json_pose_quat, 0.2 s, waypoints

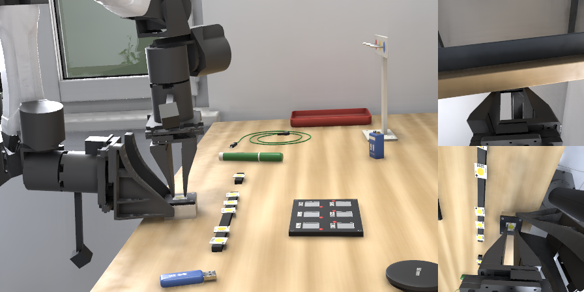R 447 -14 37, 2 8 -100, -100 0 -2, 14. L 430 -18 13, 99 -2 -10, 3 100 1, 44. Camera 524 -793 262, -2 98 -21, 100 1 -7
{"right": {"position": [0.447, -0.014, 0.037], "rotation": [0.036, -0.707, 0.706, 0.021], "gripper": 0.014}, "left": {"position": [0.430, -0.018, 0.013], "rotation": [0.669, 0.014, 0.743, -0.003], "gripper": 0.044}}

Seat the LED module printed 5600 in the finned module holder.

{"right": {"position": [0.446, -0.015, 0.040], "rotation": [0.036, -0.709, 0.704, 0.024]}, "left": {"rotation": [0.668, 0.014, 0.744, -0.002], "gripper": 0.034}}
